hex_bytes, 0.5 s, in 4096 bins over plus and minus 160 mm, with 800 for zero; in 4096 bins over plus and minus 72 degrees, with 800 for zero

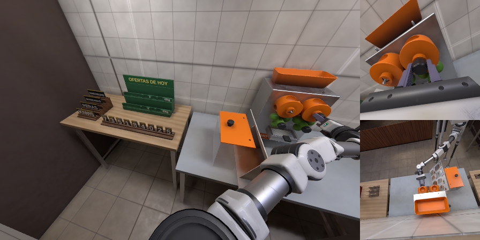R 719 391 477, 22 13 97, 92 30 -25, 34. Base. Camera 714, 0 65 76, 100 0 0

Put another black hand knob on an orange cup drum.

8008067F9871804BA485E800800800
